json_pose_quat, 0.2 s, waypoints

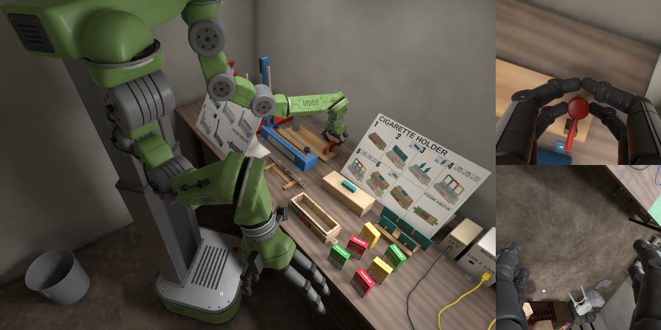R 439 -405 360, 37 -21 -91, 91 -12 40, 126, tips 18 -74 147, 18 74 147, -18 74 147, -18 -74 147. L 561 466 78, 15 31 -94, 91 -42 0, 0, tips 18 10 142, 18 -4 140, -18 -19 145, -18 20 146. Base. Camera 434 -629 898, -19 70 -69, 97 25 -1
{"right": {"position": [0.439, -0.405, 0.360], "rotation": [0.205, 0.746, 0.629, 0.073], "gripper": 0.126, "thumb": [0.018, -0.074, 0.147], "index": [0.018, 0.074, 0.147], "middle": [-0.018, 0.074, 0.147], "ring": [-0.018, -0.074, 0.147]}, "left": {"position": [0.561, 0.466, 0.078], "rotation": [0.094, -0.829, -0.531, -0.148], "gripper": 0.000, "thumb": [0.018, 0.010, 0.142], "index": [0.018, -0.004, 0.140], "middle": [-0.018, -0.019, 0.145], "ring": [-0.018, 0.020, 0.146]}, "base": [0.000, 0.000, 0.000]}

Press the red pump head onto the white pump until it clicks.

{"left": {"position": [0.550, 0.477, 0.111], "rotation": [0.094, -0.828, -0.533, -0.147], "gripper": 0.022, "thumb": [0.018, 0.019, 0.147], "index": [0.018, -0.019, 0.146], "middle": [-0.018, -0.019, 0.146], "ring": [-0.018, 0.019, 0.146]}, "base": [0.000, 0.000, -0.001]}
